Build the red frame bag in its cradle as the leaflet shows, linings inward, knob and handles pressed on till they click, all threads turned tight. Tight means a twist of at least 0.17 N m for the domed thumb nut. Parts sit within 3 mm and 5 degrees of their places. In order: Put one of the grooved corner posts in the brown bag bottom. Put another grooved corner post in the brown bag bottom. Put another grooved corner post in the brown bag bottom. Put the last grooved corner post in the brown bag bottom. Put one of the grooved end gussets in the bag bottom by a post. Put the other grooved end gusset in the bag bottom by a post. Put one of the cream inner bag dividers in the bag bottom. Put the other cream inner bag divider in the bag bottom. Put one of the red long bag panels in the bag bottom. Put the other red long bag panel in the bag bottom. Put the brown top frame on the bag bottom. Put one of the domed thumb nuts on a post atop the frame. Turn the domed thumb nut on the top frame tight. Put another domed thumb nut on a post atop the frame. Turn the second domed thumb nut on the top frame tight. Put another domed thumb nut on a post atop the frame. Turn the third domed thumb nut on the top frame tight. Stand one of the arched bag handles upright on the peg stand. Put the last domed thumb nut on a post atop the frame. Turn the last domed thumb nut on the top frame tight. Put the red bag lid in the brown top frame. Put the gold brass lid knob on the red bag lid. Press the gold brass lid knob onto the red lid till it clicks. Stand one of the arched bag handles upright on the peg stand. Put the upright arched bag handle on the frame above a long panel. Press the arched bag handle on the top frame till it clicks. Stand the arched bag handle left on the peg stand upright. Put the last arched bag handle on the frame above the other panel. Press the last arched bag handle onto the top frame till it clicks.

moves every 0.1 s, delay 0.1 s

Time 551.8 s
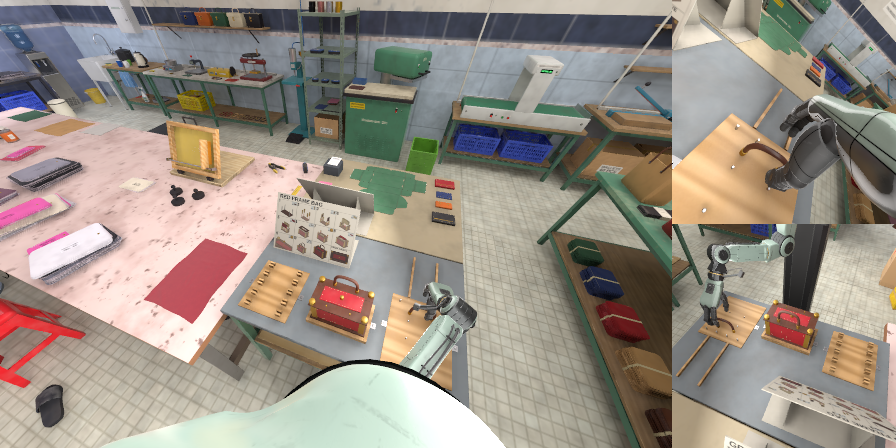C546 R587710344500600500533500595068t519515649i531602650m508602650r487549580e519668257 E523546

Rt500509500i500489500m500489500
Rt500508500i500489500m500488500
Rt500508500i500489500m500488500
Rt500504500i500493500m500494500
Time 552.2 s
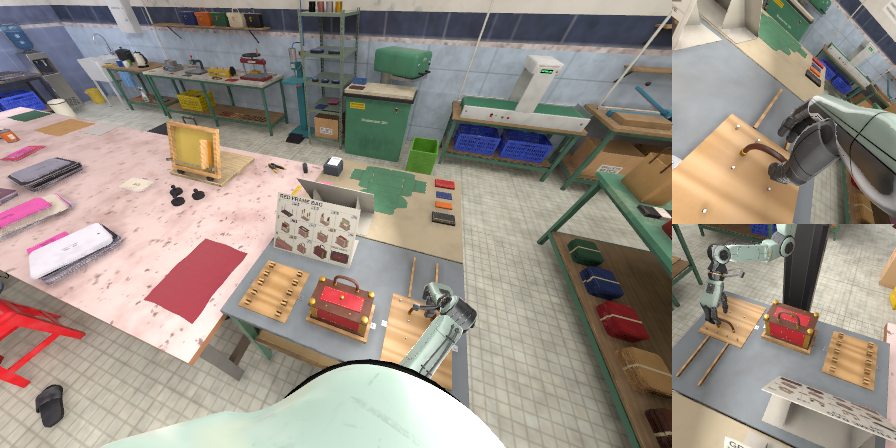C546 R587710344500600500533500595043t519525649i531588650m508587650r487549580e519668257 E523546

Rt500503499i500498499r500500499
Rt500499500i500498500m500499500r500500501
Rt500502500i500496500m500496500r500500501
Rt500501500i500500501m500499500r500500501
Rt500507499i500498499m500497499r500500497
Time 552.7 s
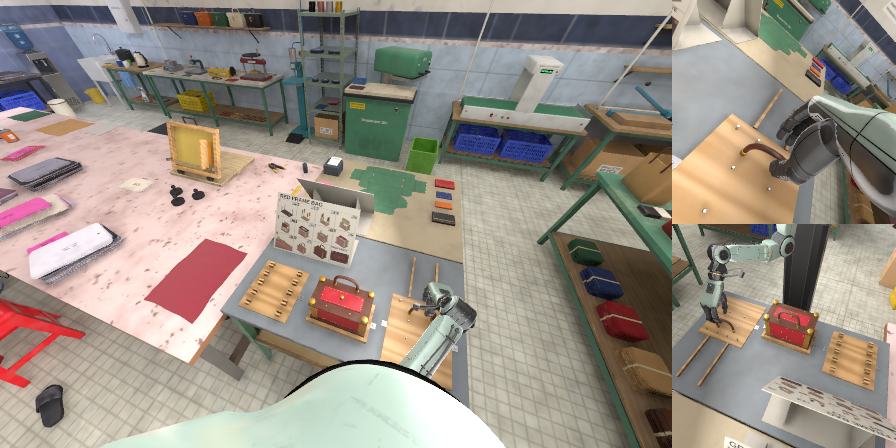C546 R587710344500600500533500595035t520528649i531583650m508582650r487549580e519668257 E523546

Rt500502500i500499500m500499500r500500499
Rt500502500i500497500m500498500
Rt500504500i500496500m500497500r500500498
Rt500499500i500499500m500501500r500500501
